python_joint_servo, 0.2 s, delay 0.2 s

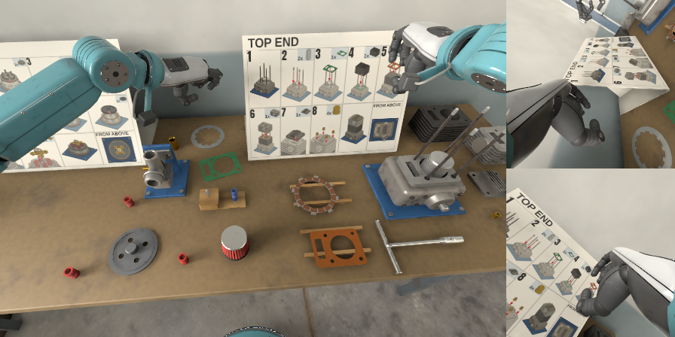R joints 71 65 -51 125 33 -72 59, 577 -305 1052, 45 -5 -89, 89 -6 46, 18, tips 17 23 106, 17 70 108, 6 43 74. L joints 77 34 -63 89 67 -42 -20, 651 79 970, 47 -14 -87, -38 86 -34, 16, tips 17 -25 106, 17 -69 108, 7 -44 75. Torso joints 255. Base. Camera 164 -5 1302, 61 -4 -79, -7 -100 0
right.servo_j([1.236, 1.141, -0.882, 2.177, 0.570, -1.260, 1.029])
right.gripper.move(0.018)
right.move_thumb(0.017, 0.023, 0.106)
right.move_index(0.017, 0.070, 0.108)
right.move_middle(0.006, 0.043, 0.074)
left.servo_j([1.337, 0.598, -1.102, 1.554, 1.177, -0.731, -0.357])
left.gripper.move(0.016)
left.move_thumb(0.017, -0.025, 0.106)
left.move_index(0.017, -0.069, 0.108)
left.move_middle(0.007, -0.044, 0.075)
torso.move(0.255)
base.move(0.000, 0.000, 0.000)

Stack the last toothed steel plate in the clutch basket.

right.servo_j([1.241, 1.125, -0.887, 2.167, 0.566, -1.269, 1.024])
right.move_index(0.016, 0.070, 0.108)
left.servo_j([1.335, 0.596, -1.101, 1.538, 1.194, -0.726, -0.374])
left.move_index(0.017, -0.068, 0.108)
base.move(0.011, 0.010, 0.000)
